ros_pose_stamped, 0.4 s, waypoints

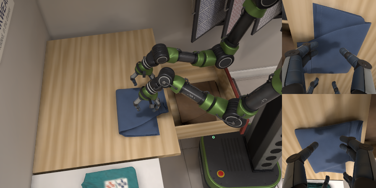R 619 -126 257, 11 0 -99, -99 0 -11, 56, tips 0 -37 146, 12 36 146, -12 36 146. L 604 34 257, 11 1 -99, 99 10 11, 56, tips 0 37 145, 12 -36 146, -12 -36 146. Base. Camera 590 872 1453, 3 -61 -79, -100 2 -5
right_pose: {position: {x: 0.6195, y: -0.1259, z: 0.2570}, orientation: {x: -0.704, y: 0.708, z: -0.039, w: 0.038}}
right_gripper: {position: 0.0556}
right_thumb: {thumb_x: 0.0000, thumb_y: -0.0370, thumb_z: 0.1455}
right_index: {index_x: 0.0115, index_y: 0.0357, index_z: 0.1464}
right_middle: {middle_x: -0.0115, middle_y: 0.0356, middle_z: 0.1464}
left_pose: {position: {x: 0.6043, y: 0.0345, z: 0.2573}, orientation: {x: 0.670, y: 0.740, z: 0.041, w: 0.035}}
left_gripper: {position: 0.0556}
left_thumb: {thumb_x: 0.0000, thumb_y: 0.0369, thumb_z: 0.1454}
left_index: {index_x: 0.0115, index_y: -0.0356, index_z: 0.1465}
left_middle: {middle_x: -0.0115, middle_y: -0.0361, middle_z: 0.1461}
base: {forward: 0.0000, left: 0.0000, turn_left: 0.000}

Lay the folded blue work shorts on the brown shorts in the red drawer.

right_pose: {position: {x: 0.7443, y: -0.1060, z: 0.2192}, orientation: {x: -0.704, y: 0.707, z: 0.044, w: -0.043}}
right_thumb: {thumb_x: 0.0000, thumb_y: -0.0373, thumb_z: 0.1456}
right_index: {index_x: 0.0115, index_y: 0.0360, index_z: 0.1465}
right_middle: {middle_x: -0.0115, middle_y: 0.0360, middle_z: 0.1464}
left_pose: {position: {x: 0.7287, y: 0.0806, z: 0.2194}, orientation: {x: 0.671, y: 0.739, z: -0.045, w: -0.041}}
left_gripper: {position: 0.0562}
left_thumb: {thumb_x: 0.0000, thumb_y: 0.0371, thumb_z: 0.1454}
left_middle: {middle_x: -0.0115, middle_y: -0.0364, middle_z: 0.1461}
base: {forward: 0.0000, left: -0.0002, turn_left: 0.000}
